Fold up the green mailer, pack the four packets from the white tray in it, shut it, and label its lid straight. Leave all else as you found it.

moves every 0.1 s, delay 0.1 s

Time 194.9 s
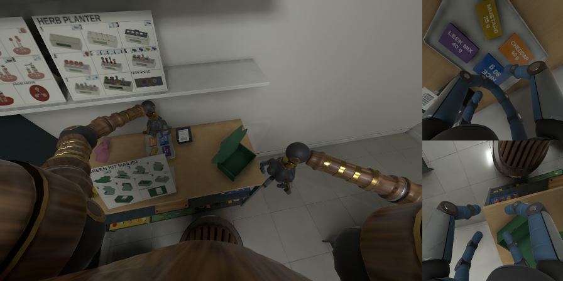C555 R584690321500600500435500576080t500450679i550500679m500550679r450500679e666604259 L402723421500600500405500470079t500549679i508500664m500450679r493500664e375611328 E505555

hold
hold
hold
L500499499
L501499499
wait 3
L499509499
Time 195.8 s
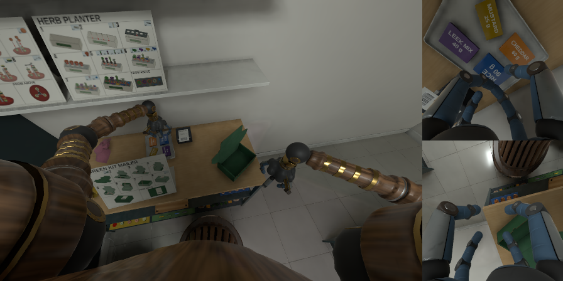C555 R584690321500600500435500576080t500450679i550500679m500550679r450500679e666604259 L402723421500600500405500470079t500549679i508500664m500450679r493500664e375611328 E505555

L497519499
L498522499501500500500
L498520499
L499519499
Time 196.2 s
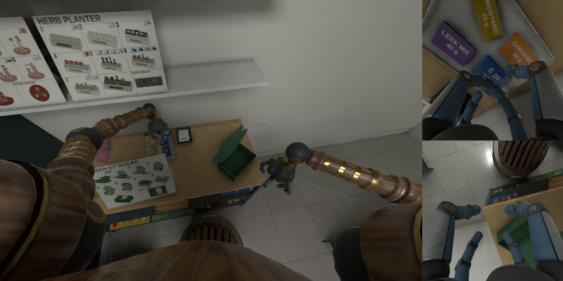C555 R584690321500600500435500576080t500450679i550500679m500550679r450500679e666604259 L402730421500600500404500470079t500549679i508500664m500450679r493500664e378615329 E505555

L499516499
L500509499
hold
L500499498
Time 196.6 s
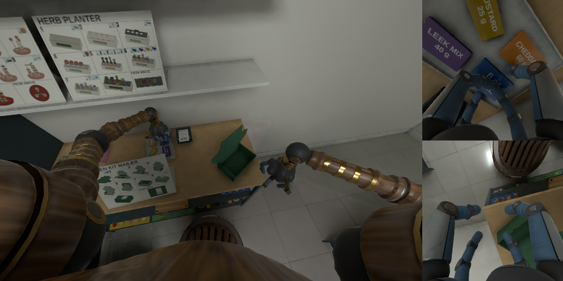C555 R584690321500600500435500576080t500450679i550500679m500550679r450500679e666604259 L401737421500600500404501470079t500549679i508500664m500450679r493500664e382619329 E505555

hold
hold
hold
Lt500496502m500503501
hold
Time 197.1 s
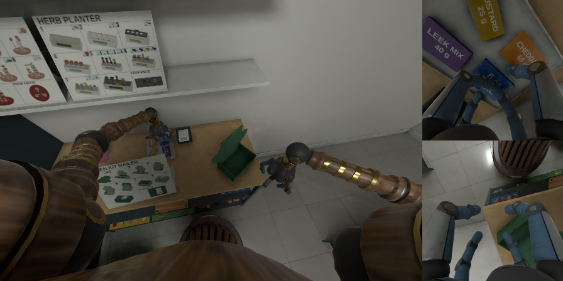C555 R584690321500600500435500576080t500450679i550500679m500550679r450500679e666604259 L401737421500600501404500470079t500549679i508500664m500450679r493500664e382619329 E505555

Lt500495501
Lt500492499m500503501
Lt500492499
Lt500492498m500503501
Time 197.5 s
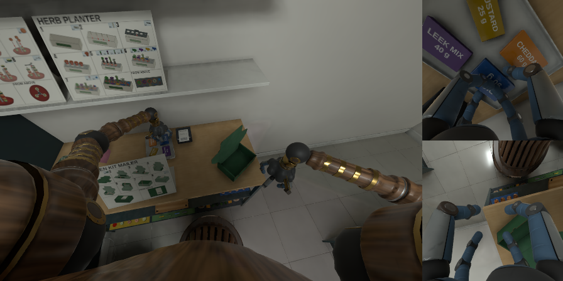C555 R584690321500600500435500576080t500450679i550500679m500550679r450500679e666604259 L401737421500600501404500470071t500543681i508500664m500453680r493500664e382619329 E505555

Lt500491498m500504500
Lt500490497
Lt500489496
hold
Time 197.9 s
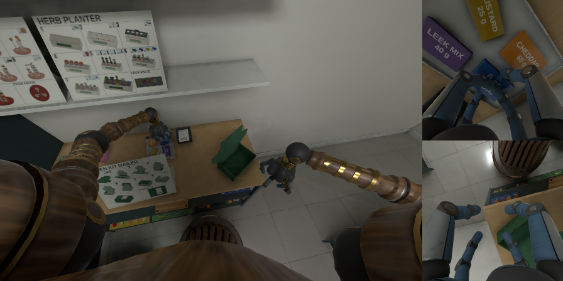C555 R584690321500600500435500576080t500450679i550500679m500550679r450500679e666604259 L401737421500600501404500470066t500537680i508500664m500451682r493500664e382619329 E505555

Lt500490496
hold
L500498499e504497505
L501492499e500493504
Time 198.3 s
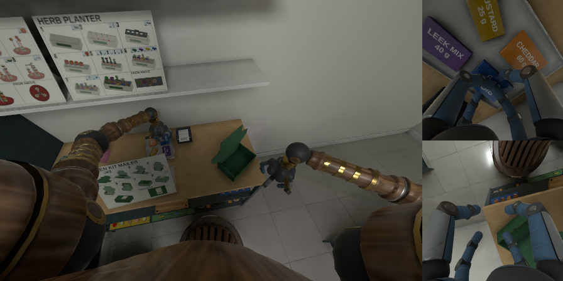C555 R584690321500600500435500576080t500450679i550500679m500550679r450500679e666604259 L401737421500600501405501470065t500534679i508500664m500449682r493500664e382619329 E505555

L502484498
L502478497500499500500
L504475496500497500500
L508471492500494500500
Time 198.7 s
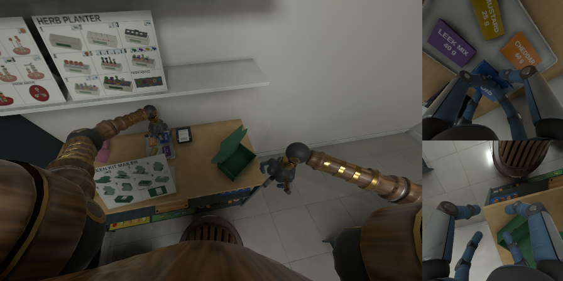C555 R584690321500600500435500576080t500450679i550500679m500550679r450500679e666604259 L402730421500600501405500469065t500533679i508500664m500448683r493500664e378615328 E505555

L509469490500491500500
L506479493e493490500
hold
hold
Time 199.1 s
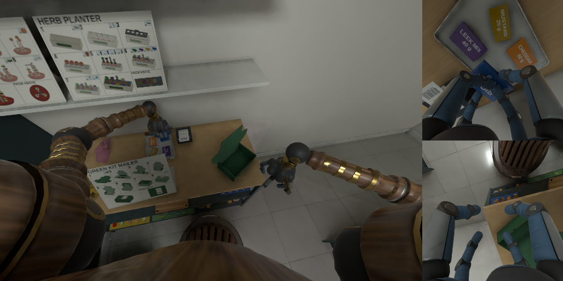C555 R584690321500600500435500576080t500450679i550500679m500550679r450500679e666604259 L405720418499600502408500461065t500533679i508500664m500448683r493500664e372611326 E505555

L500499500
hold
hold
L517493484
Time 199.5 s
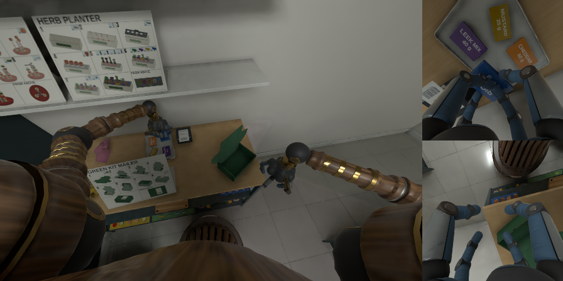C555 R584690321500600500435500576080t500450679i550500679m500550679r450500679e666604259 L405720418500600501408500461065t500533679i508500664m500448683r493500664e372610326 E505555

L534488470500501500500
L540487464e491498493
L540488465499501500500e495498496
L542490466499500499500e500501499
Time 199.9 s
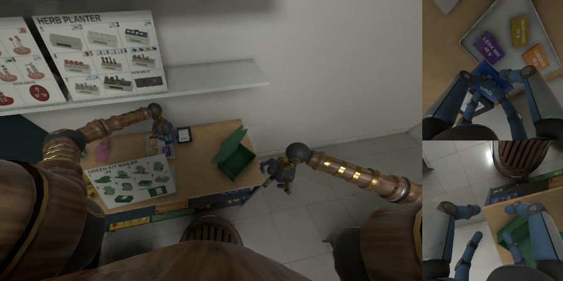C555 R584690321500600500435500576080t500450679i550500679m500550679r450500679e666604259 L419716407499600502408500462065t500533679i508500664m500448683r493500664e368609322 E505555

L545492467499498499500e503504501
L546494468499497500500e507507503
L548495467499496500500e511510505
L548496467499494499500e513511506
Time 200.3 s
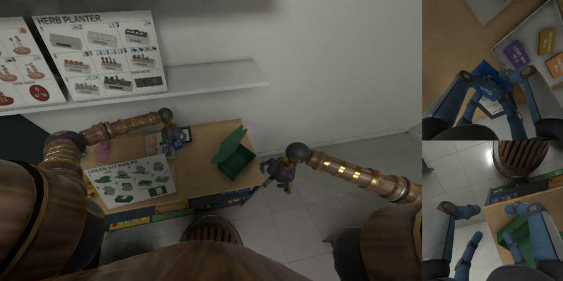C555 R584690321500600500435500576080t500450679i550500679m500550679r450500679e666604259 L436713394499600501409500459065t500533679i508500664m500448683r493500664e367611321 E505555

L544497465499494499500e512512504
L537498460499494500500e509513500
L530498455500494500500e505514495
L522499450500494499500e499514489
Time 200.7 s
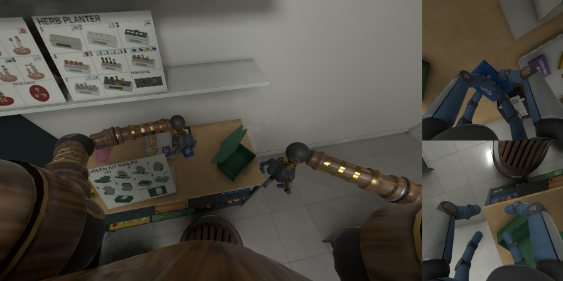C555 R584690321500600500435500576080t500450679i550500679m500550679r450500679e666604259 L457712376499600501413500450065t500533679i508500664m500448683r493500664e371616322 E505555

L516500446499495499500
L511500444499495500500
L511500443499495500500
L515500447500495500500
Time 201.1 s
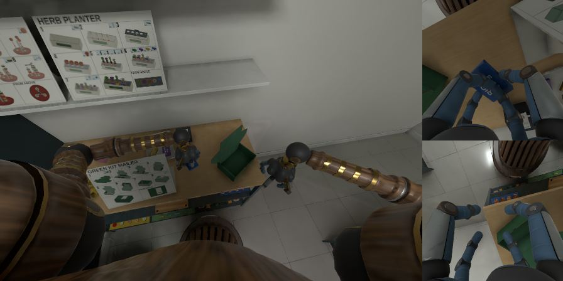C555 R584690321500600500435500576080t500450679i550500679m500550679r450500679e666604259 L464712353500600501418500443065t500533679i508500664m500448683r493500664e369622315 E505555

L520500452500495500500
L526499458499496500500
L533499463499496500500
L540500468499496500500
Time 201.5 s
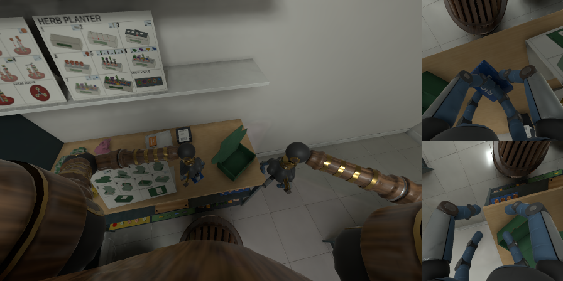C555 R584690322500600500435500576080t500450679i550500679m500550679r450500679e666604260 L475712333500600501422501437065t500533679i508500664m500448683r493500664e372630311 E505555

L545500473499496500500e540525512
L549500479499497500500
L552500486500498500500
L552499494501498500500
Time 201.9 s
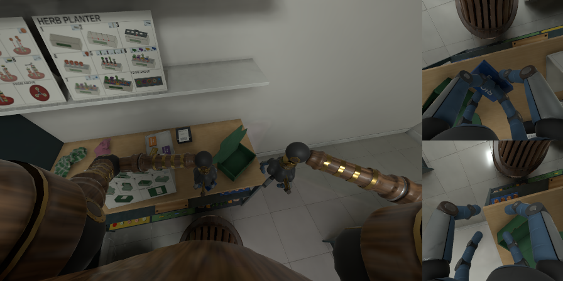C555 R584690322500600500435500576080t500450679i550500679m500550679r450500679e666604260 L495712323500600500426500433065t500533679i508500664m500448683r493500664e389642315 E505555

L549499501501498499500
L545500510500498499500
L542500519
L538500528501499499500e539497516
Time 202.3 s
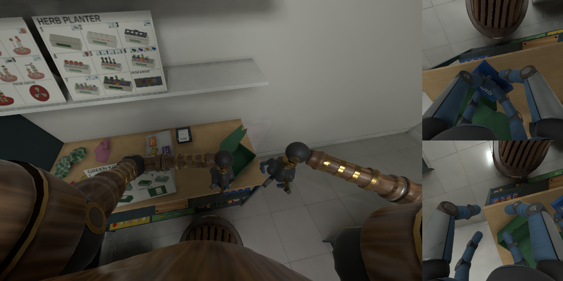C555 R583690321500600500435500576080t500450679i550500679m500550679r450500679e666604260 L517712325499600499428499431065t500533679i508500664m500448683r493500664e411650319 E505555

L535500536e535491519
L533500544e533487521
L531500548e532485521
L529501549e531483520
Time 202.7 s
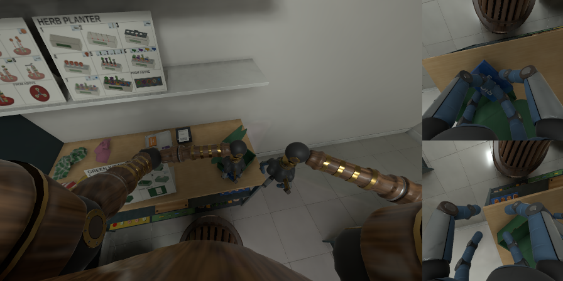C555 R583691321500600500435500576080t500450679i550500679m500550679r450500679e665604260 L531713339498600499428498430065t500533678i508500664m500448683r493500664e428647327 E505555

L526503546e530483518
L521509539e525487513
L516516531e521492507
L509524521e515499500
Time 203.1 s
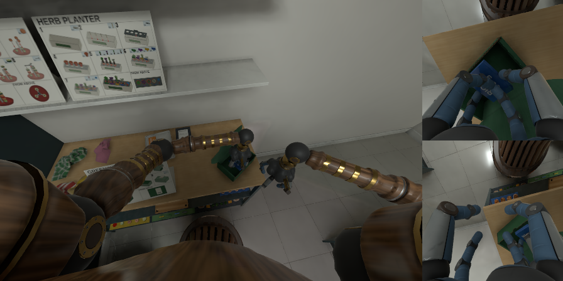C555 R583690321500600500435500576080t500450679i550500679m500550679r450500679e665604259 L544717359498600499428498430065t500533678i508500664m500448683r493500664e442640334 E505555

L503530513e510504496
L499533507e507506494
L498530505e507505494
L498524503e505504495
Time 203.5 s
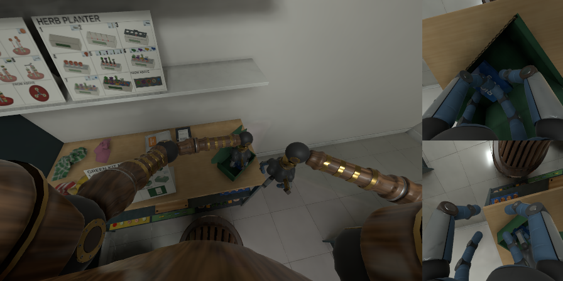C555 R583690321500600500435500576080t500450679i550500679m500550679r450500679e665604259 L546729364499600499428499430065t500533678i508500664m500448683r493500664e448641333 E505555

L498517502
L498508500t500503501
L498501500t500505501
Lt500505500
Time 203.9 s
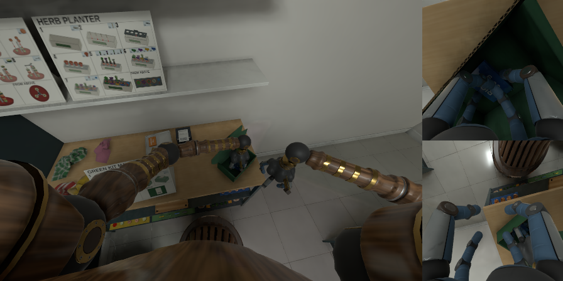C555 R583690321500600500435499576080t500450679i550500679m500550679r450500679e665604259 L546737365500600500428500430066t500536679i508500664m500450682r493500664e450643332 E505555

Lt500500499
Lt500494497
Lt500490497
hold
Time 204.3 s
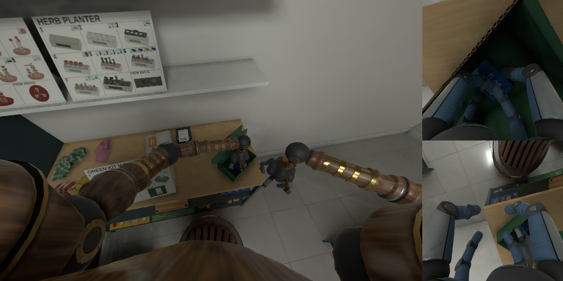C555 R583690321500600500435500576080t500450679i550500679m500550679r450500679e665604259 L546737365500600500428500430066t500539679i508500664m500453682r493500664e449643331 E505555

L498498500t500495500
Lt500495500
Lt500494499
Lt500492498
